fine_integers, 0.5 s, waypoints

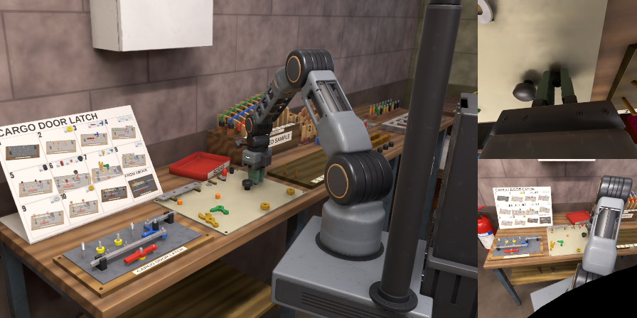R 440 -323 20, 1 0 -100, -25 -97 0, 15. Base. Camera -83 941 562, 40 -86 -33, -90 -43 3
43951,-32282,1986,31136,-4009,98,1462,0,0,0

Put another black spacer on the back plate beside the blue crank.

44307,-30823,7648,31130,-4017,79,0,0,0,2
